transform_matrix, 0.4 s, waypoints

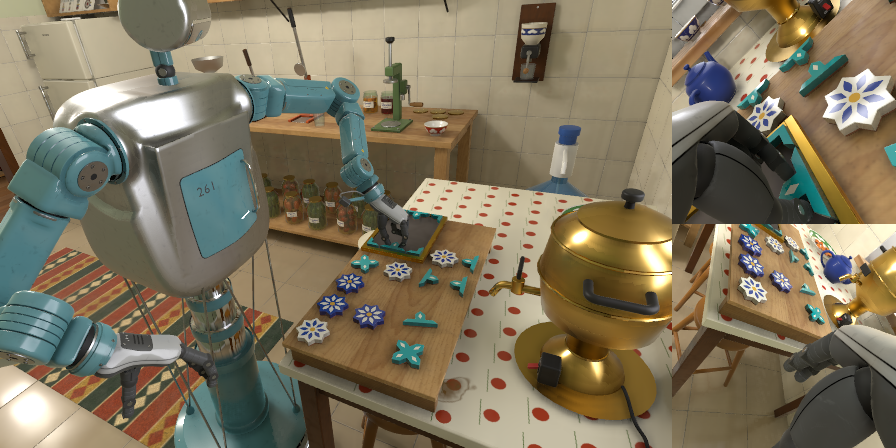R 307 -369 196, 0 0 -100, 57 82 0, 96, tips 15 -12 123, 21 106 124, 4 106 125. L 430 290 96, 3 -1 -100, -100 1 -3, 10, tips 14 -30 125, 15 -67 125, 6 -44 66. Base. Camera 750 -607 694, -42 77 -48, 89 45 -8
right matrix: -0.820 0.572 0.001 0.307 0.572 0.820 -0.002 -0.369 -0.002 -0.001 -1.000 0.196; gripper: 0.096; thumb: 0.015 -0.012 0.123; index: 0.021 0.106 0.124; middle: 0.004 0.106 0.125
left matrix: -0.012 -0.999 0.030 0.430 -1.000 0.012 -0.013 0.290 0.012 -0.030 -0.999 0.096; gripper: 0.010; thumb: 0.014 -0.030 0.125; index: 0.015 -0.067 0.125; middle: 0.006 -0.044 0.066
base: 0.000 0.000 0.000

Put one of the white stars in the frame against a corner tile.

right matrix: -0.820 0.572 0.001 0.307 0.572 0.820 -0.003 -0.369 -0.002 -0.002 -1.000 0.196
left matrix: -0.012 -0.999 0.030 0.430 -1.000 0.012 -0.012 0.290 0.012 -0.030 -0.999 0.100; gripper: 0.015; thumb: 0.015 -0.026 0.125; middle: 0.006 -0.045 0.070
